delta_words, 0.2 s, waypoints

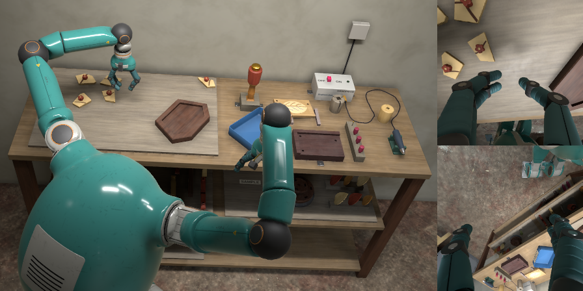R 222 1077 913, 0 100 0, -82 0 57, 126, tips 0 -75 146, 12 74 147, -12 74 147. L -234 1271 1489, 0 100 1, 99 0 -14, 28, tips 0 23 145, 12 -22 146, -12 -22 146. Base. Camera 2190, 7 72 69, 100 -9 0

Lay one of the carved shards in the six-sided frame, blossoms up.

R tipaway 0 L left 47 down 3 away 4 ccw 16 open 1t500500500i500500500m500500500 B500500500
